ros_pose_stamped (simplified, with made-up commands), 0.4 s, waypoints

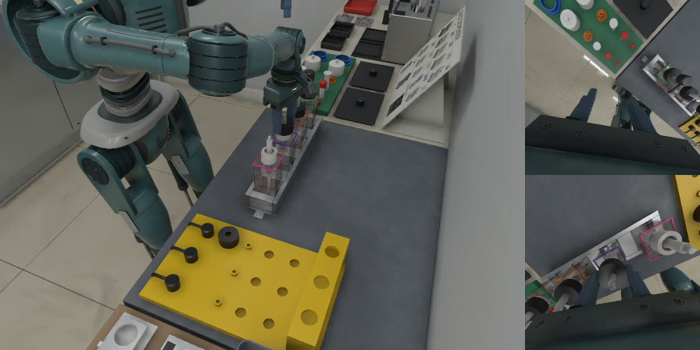R 369 68 172, 0 0 -100, -28 -96 0, 45. L 239 419 316, 1 1 -100, 47 -89 0, 56. Base. Camera 629 -689 740, -28 68 -68, 92 39 0
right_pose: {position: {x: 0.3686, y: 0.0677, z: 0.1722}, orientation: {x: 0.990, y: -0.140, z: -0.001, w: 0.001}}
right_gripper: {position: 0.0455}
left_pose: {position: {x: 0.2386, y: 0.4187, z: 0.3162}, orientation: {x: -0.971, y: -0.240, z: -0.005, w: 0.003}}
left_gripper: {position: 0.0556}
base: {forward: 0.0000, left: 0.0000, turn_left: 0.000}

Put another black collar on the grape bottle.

right_pose: {position: {x: 0.3685, y: 0.0679, z: 0.1672}, orientation: {x: 0.926, y: -0.378, z: 0.000, w: 0.001}}
right_gripper: {position: 0.0356}
left_pose: {position: {x: 0.2389, y: 0.4184, z: 0.3162}, orientation: {x: -0.971, y: -0.240, z: -0.005, w: 0.003}}
